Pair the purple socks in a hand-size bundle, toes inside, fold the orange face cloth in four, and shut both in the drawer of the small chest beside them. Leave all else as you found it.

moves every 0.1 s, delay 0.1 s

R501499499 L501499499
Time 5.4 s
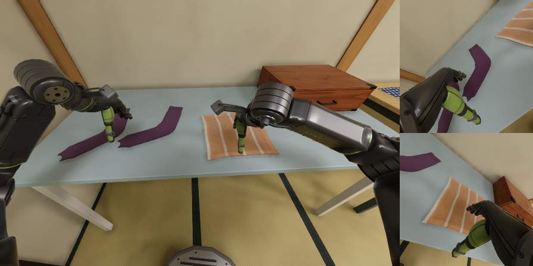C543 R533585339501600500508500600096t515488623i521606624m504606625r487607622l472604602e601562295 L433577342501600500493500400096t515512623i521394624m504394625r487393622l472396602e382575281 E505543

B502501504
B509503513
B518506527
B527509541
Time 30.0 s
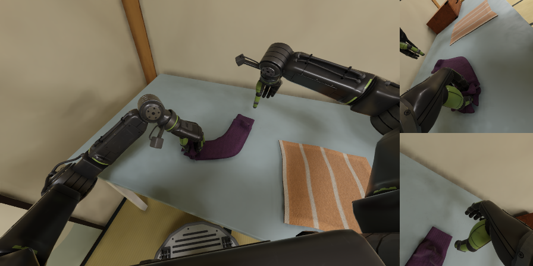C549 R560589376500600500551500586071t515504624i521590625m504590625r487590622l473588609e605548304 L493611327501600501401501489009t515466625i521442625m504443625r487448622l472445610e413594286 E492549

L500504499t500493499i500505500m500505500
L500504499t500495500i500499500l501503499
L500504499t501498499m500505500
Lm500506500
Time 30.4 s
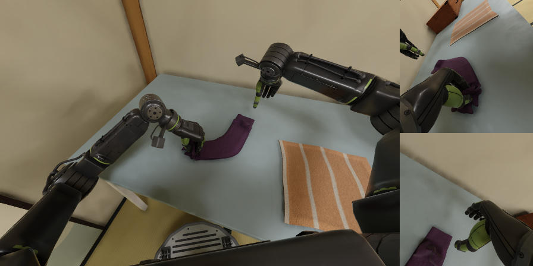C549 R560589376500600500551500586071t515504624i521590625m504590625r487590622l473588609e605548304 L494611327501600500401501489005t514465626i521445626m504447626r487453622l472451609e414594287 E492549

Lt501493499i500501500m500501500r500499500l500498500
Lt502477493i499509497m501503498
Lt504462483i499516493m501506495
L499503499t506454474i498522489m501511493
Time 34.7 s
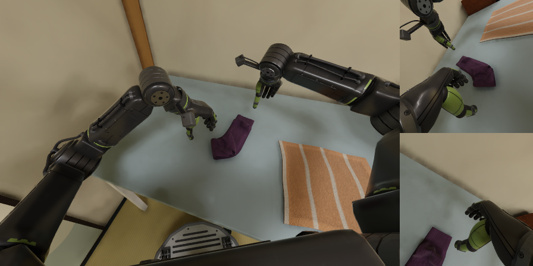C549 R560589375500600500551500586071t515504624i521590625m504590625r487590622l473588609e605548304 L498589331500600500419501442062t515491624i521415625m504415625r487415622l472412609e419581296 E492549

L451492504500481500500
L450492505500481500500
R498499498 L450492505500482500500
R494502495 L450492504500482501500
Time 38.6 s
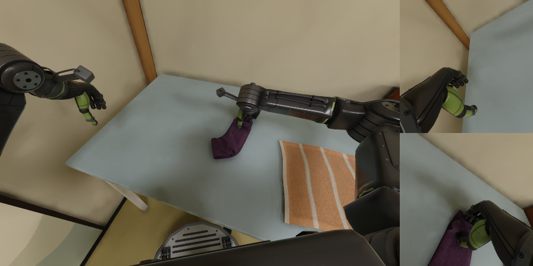C549 R546611366500600500551500586043t514515624i521573625m504572625r487573622l473590609e601557308 L415578339500600500515500401062t515491624i521415625m504415625r487415622l472412609e379572266 E492549

R499505495t501504500i500495500m500496500r500494500
R499505495i501495500m500496500r500494500
R499505496t501498501i501495500m499496500r500494500
R499505496i500495500m499496500r500494500
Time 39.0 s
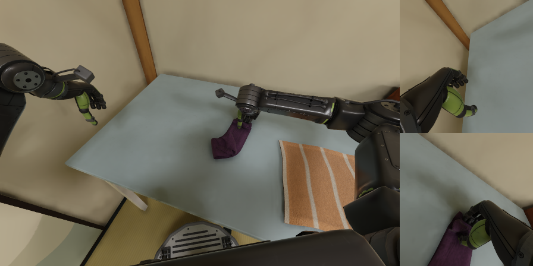C549 R545611364500600500551500586032t514520623i521567625m505567625r488565622l472590609e601557308 L415578339500600500515500401062t515491624i521415625m504415625r487415622l472412609e379572266 E492549

R499505495i500495500m500496500r500494500
R499505495i500495500m500496500r500494500
R499505495i500495500m500496500r500494500
R499505494i500495500m500496500r500494500
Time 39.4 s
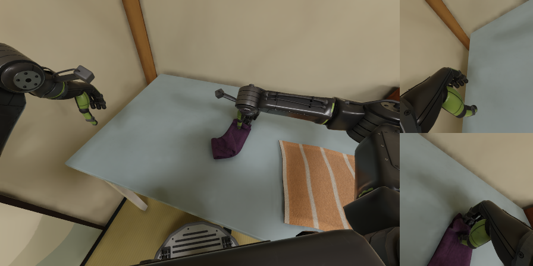C549 R545611364500600501551500586026t514521624i521561625m504562625r488558622l472590609e601557308 L415578339500600500515500401062t515491624i521415625m504415625r487415622l472412609e379572266 E492549

R498505494i500495500m500496500r500494500
R499505495i500495500m500496501r500494499
R499505495i500495500m500496501r500494499
R499505495i500494499m500495500
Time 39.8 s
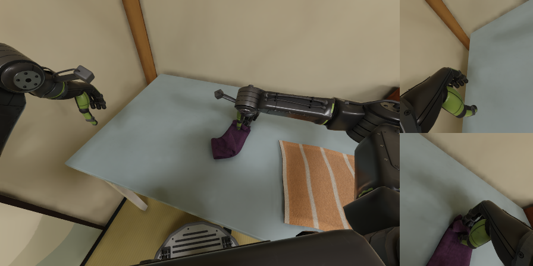C549 R544611363500600501551500586021t515521624i521555626m504557625r488551622l472590609e601557308 L415578339500600500515500401062t515491624i521415625m504415625r487415622l472412609e379572266 E492549

R499505495i500494499m500494499
Ri500495499m500495500
Rm500495500
Rt500502500i499500500m500501500
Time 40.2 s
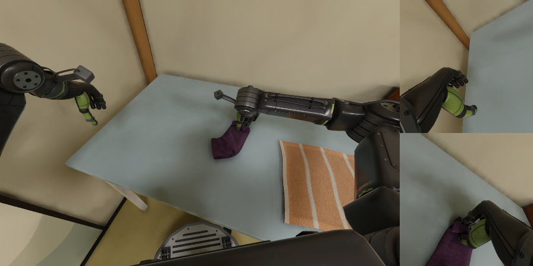C549 R544611362500600500551500586014t515521624i521549625m504550625r488547621l472590609e601557308 L415578339500600500515500401062t515491624i521415625m504415625r487415622l472412609e379572266 E492549

Rt501518497i499493497m500497498l500499500
Rt503533490i498485493m501493496
Rt505541483i498479489m501489494l500498501
Rt505537483m501489494l500497501
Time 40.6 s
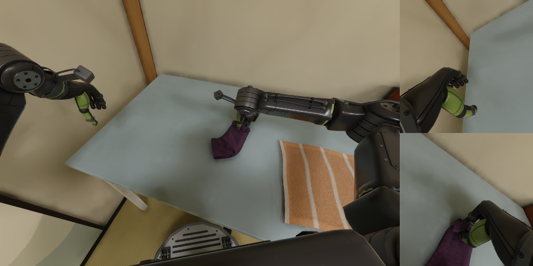C549 R544612362500600500551500586004t515528623i521546624m504548624r488547621l472589609e601557308 L415578339500600500515500401062t515491624i521415625m504415625r487415622l472412609e379572266 E492549

Rt505537483i497479488m500488494
Rm499487494l500499500
Rt505537483
Rt505538482l501500500
R500500498l500499500
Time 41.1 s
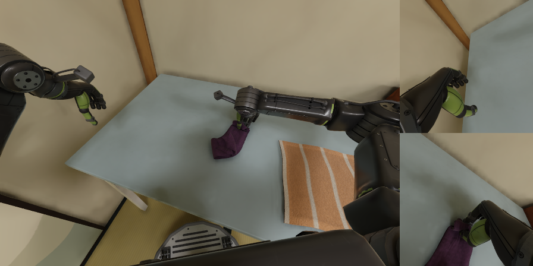C549 R544612362500600500551500586002t515530623i521547624m505548625r488547621l472587610e601557308 L415578339500600500515500401062t515491624i521415625m504415625r487415622l472412609e379572266 E492549

R498493496
R496482494t505538482
R494470493501501500500
R491464490502501499500l500499500 L500498498
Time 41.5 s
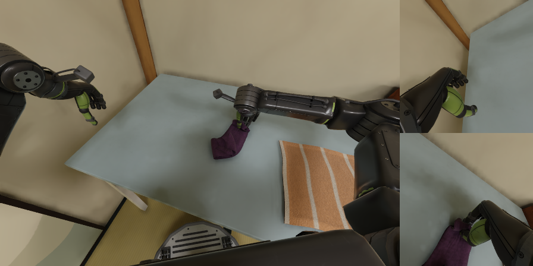C549 R543608360500600500551500586002t515531623i521548625m505548626r488547621l472586610e600556308 L415578339500600500515500401062t515491624i521415625m504415625r487415622l472412609e379572266 E492549

R488463486502502498500
R484466481502502498500e488477508
R478470477503503498500e482465510
R474476472503504497500e473460512
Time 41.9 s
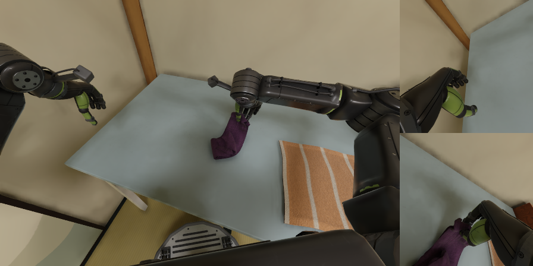C549 R537593355502600503553497584002t515531623i521548625m505549626r488547621l472585610e597549311 L415577339500600500515500401062t515491624i521415625m504415625r487415622l472412609e379572266 E492549

R471483469504505497500m500486492e467461512
R470493467504505497500e460463511
R470504467504505497500e454465509
R472512469503505497500t505538482e451472508
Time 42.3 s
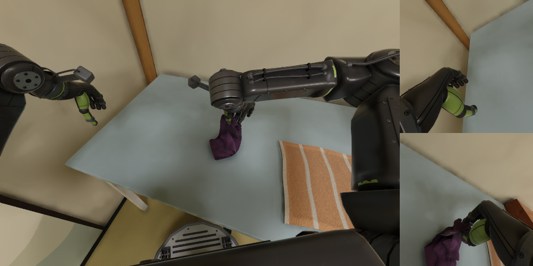C549 R526587342506599509559489580002t515532623i521548625m504549626r488547621l472585610e583533316 L415578339500600500515500401062t515491624i521415625m504415625r487415622l472412609e379572266 E492549

R476518473503504498500e451481506
R482522479502503499500e457486503
R489525486501502499500e466490501
R494524492e474495500
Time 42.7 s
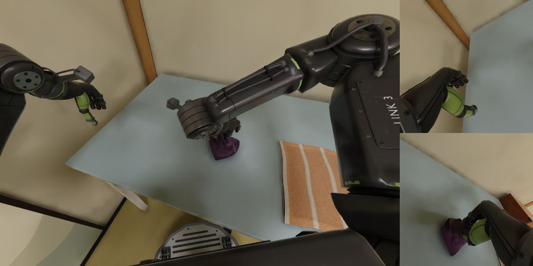C549 R515595331510599513563483576001t514532623i521548625m504549626r488547621l472585610e563523318 L415578339500600500515500401062t515491624i521415625m504415625r487415622l472412609e379572266 E492549

R497520495t506537481
R498513497500500500500
R500506498
hold
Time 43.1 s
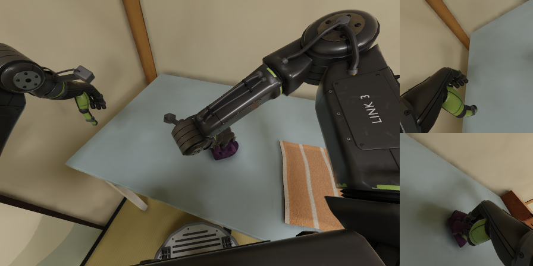C549 R513603328511598513563483576001t514532623i521548625m504549626r488547621l472585610e555523319 L415578339500600500515500401062t515491624i521415625m504415625r487415622l472412609e379572266 E492549

R501499499
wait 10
Rt505536483i497477488m502487492
R501498499t503525490i499490495m501498496r499510502
R501497499t501497500i500516502m500515500r499521502l500502500
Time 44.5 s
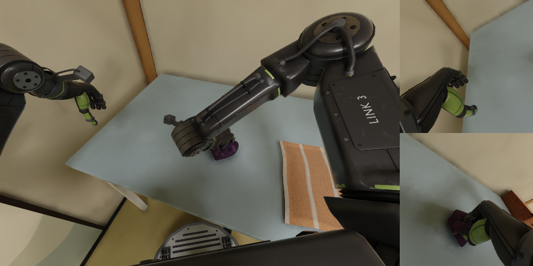C549 R513604328511598513563483576001t514532623i521549625m503549626r488547621l472585610e555524319 L415578339500600500515500401062t515491624i521415625m504415625r487415622l472412609e379572266 E492549

R501496499t501478501i500532501m500531501r499536501
R500496499t500472501i500534499m501532499r500529499l501502500
Ri498524498r501517499
R500497500t500491500i499510499m501509498r501506499
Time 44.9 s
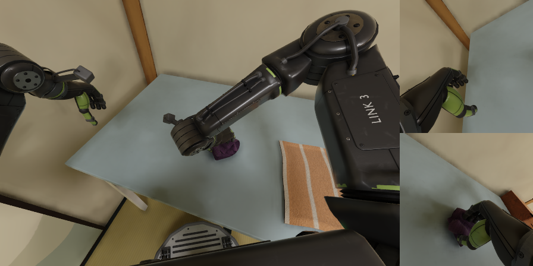C549 R513602328511598513563483576052t515513624i522580626m504580626r487582623l472587610e555523318 L415578339500600500515500401062t515491624i521415625m504415625r487415622l472412609e379572266 E492549

R501497500i499502500r501502499
R501497499t500501500l500501499
R501495498t500501500
R499482497l500500499
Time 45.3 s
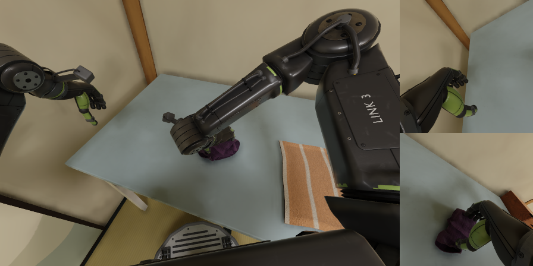C549 R513602328511598513563483576062t515508624i521585625m504585625r488585621l473587609e555523318 L415578339500600500515500401062t515491624i521415625m504415625r487415622l472412609e379572266 E492549

R500470498500499500500e504473488
R510464505499494501500e522465481
R521465513497488501500e544472479
R531474520496484501500e560488480
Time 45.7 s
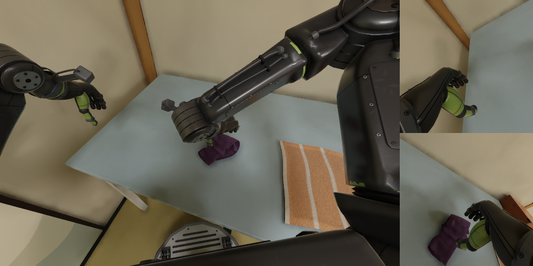C549 R514591329510599513560483578061t515509624i521585625m504585625r488585621l473587609e560513314 L416578339500600500515500401062t515491624i521415625m504415625r487415622l472412609e379572266 E492549

R535483524496482501500e565503481
R536487525496482502500e567515480
R535487525496482501500l500500501e563518476
R534486525497481501500e556518472
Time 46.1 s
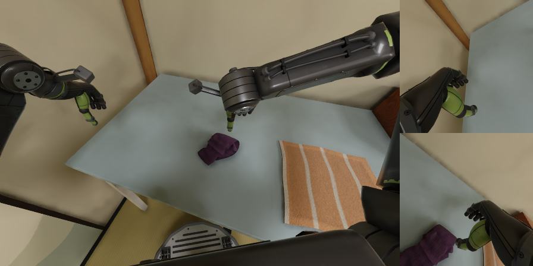C549 R529582340505600509536490593061t515509624i521585625m504585625r488585621l473587609e586513305 L415578339500600500515500401062t515491624i521415625m504415625r487415622l472412609e379572266 E492549

R535486525497481501500e549519470
R535487525497481501500e542520471
R535487526496482501500
R533487525496482501500
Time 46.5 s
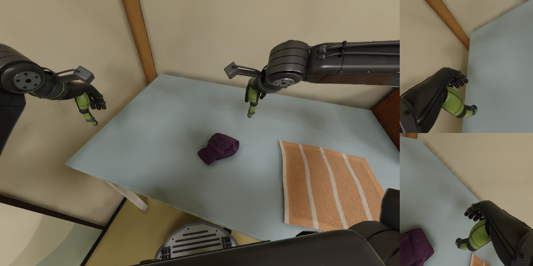C549 R543577351502600505509495599061t515509624i521585625m504585625r488585621l473587610e608521293 L415578339500600500515500401062t515491624i521415625m504415625r487415622l472412609e379572266 E492549

R530488522497483501500
R523490517498487501500
R516493511499491501500
R508496505500495500500
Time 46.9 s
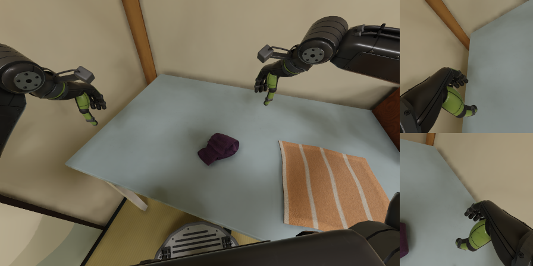C549 R554572360499600500488500599061t515509624i521585625m504585625r488585621l473587610e616528287 L415578339500600500515500401062t515491624i521415625m504415625r487415622l472412609e379572266 E492549

hold
R500498499
hold
B500499499
B497495495
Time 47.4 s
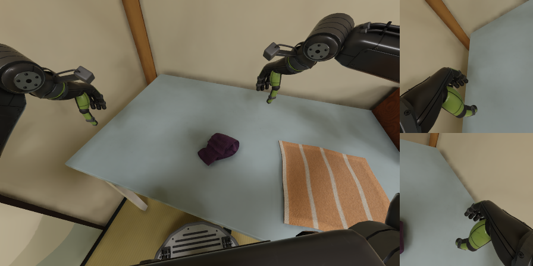C549 R556572361500600500485500599061t515509624i521585625m504585625r488585621l473587610e617529286 L415578339500600500515500401062t515491624i521415625m504415625r487415622l472412609e379572266 E492549

B493486487
B488475478
B483465469
B478456461
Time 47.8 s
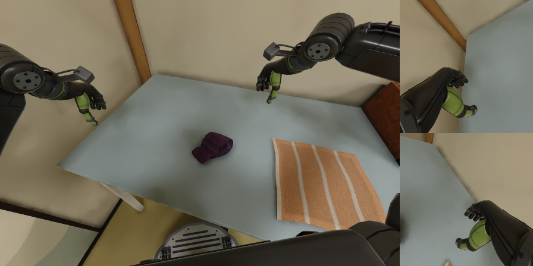C549 R557571361500600500485500599061t515509624i521585625m504585625r488585621l473587610e619529285 L416578339500600500515500401062t515491624i521415625m504415625r487415622l472412609e381572265 E492549

B475450455
B472445451
B470443448
B469441446
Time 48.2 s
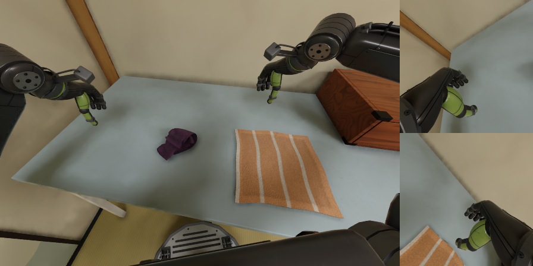C549 R556572361500600500485500599061t515509624i521585625m504585625r488585621l473587610e622529282 L416578339500600500515500401062t515491624i521415625m504415625r487415622l472412609e383572267 E492549

B470442446
B471444449
B473448453
B476454458
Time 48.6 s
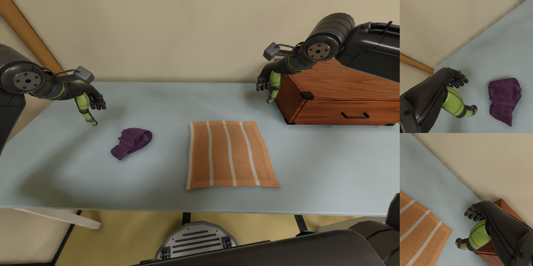C549 R556572361499600500485500599061t515509624i521585625m504585625r488585621l473587610e617529286 L415578339499600500515500401062t515491624i521415625m504415625r487415622l472412609e378572266 E492549

B481461464
B486470473
B490480482
B495491491
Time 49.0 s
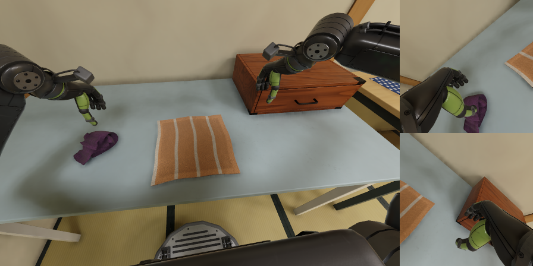C549 R555572361499600500485499599061t515509624i521585625m504585625r488585621l473587610e618529285 L415578339499600500515500401062t515491624i521415625m504415625r487415622l472412609e379572267 E492549

hold
hold
hold
hold
